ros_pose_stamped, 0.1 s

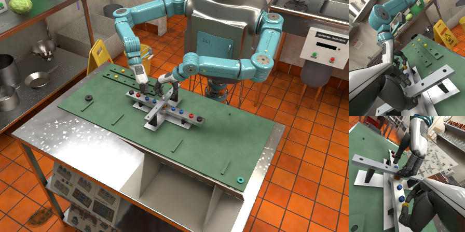R 538 -169 84, 0 0 -100, 67 74 0, 4, tips 17 32 107, 18 57 108, 6 45 63. L 523 -53 112, 2 0 -100, -19 98 -1, 37, tips 15 -20 124, 21 -71 125, 4 -73 126. Base. Camera 1410 473 978, -63 -34 -70, -49 87 1
right_pose: {position: {x: 0.5378, y: -0.1695, z: 0.0838}, orientation: {x: -0.359, y: -0.933, z: 0.000, w: 0.002}}
right_gripper: {position: 0.0038}
right_thumb: {thumb_x: 0.0168, thumb_y: 0.0324, thumb_z: 0.1072}
right_index: {index_x: 0.0184, index_y: 0.0575, index_z: 0.1078}
right_middle: {middle_x: 0.0064, middle_y: 0.0449, middle_z: 0.0627}
left_pose: {position: {x: 0.5230, y: -0.0526, z: 0.1115}, orientation: {x: -0.097, y: 0.995, z: -0.002, w: 0.010}}
left_gripper: {position: 0.0375}
left_thumb: {thumb_x: 0.0152, thumb_y: -0.0196, thumb_z: 0.1243}
left_index: {index_x: 0.0209, index_y: -0.0707, index_z: 0.1252}
left_middle: {middle_x: 0.0041, middle_y: -0.0733, middle_z: 0.1255}
base: {forward: 0.0000, left: 0.0000, turn_left: 0.000}

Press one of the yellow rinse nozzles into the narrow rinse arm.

right_pose: {position: {x: 0.5853, y: -0.1296, z: 0.1015}, orientation: {x: -0.342, y: -0.940, z: -0.003, w: 0.000}}
right_gripper: {position: 0.0000}
right_thumb: {thumb_x: 0.0168, thumb_y: 0.0404, thumb_z: 0.1027}
right_index: {index_x: 0.0211, index_y: 0.0449, index_z: 0.0987}
right_middle: {middle_x: 0.0064, middle_y: 0.0446, middle_z: 0.0631}
left_pose: {position: {x: 0.4777, y: -0.0392, z: 0.1172}, orientation: {x: -0.156, y: 0.988, z: 0.000, w: 0.004}}
left_gripper: {position: 0.0484}
left_thumb: {thumb_x: 0.0153, thumb_y: -0.0145, thumb_z: 0.1243}
left_index: {index_x: 0.0209, index_y: -0.0780, index_z: 0.1251}
left_middle: {middle_x: 0.0041, middle_y: -0.0790, middle_z: 0.1255}
base: {forward: -0.0001, left: 0.0001, turn_left: 0.000}
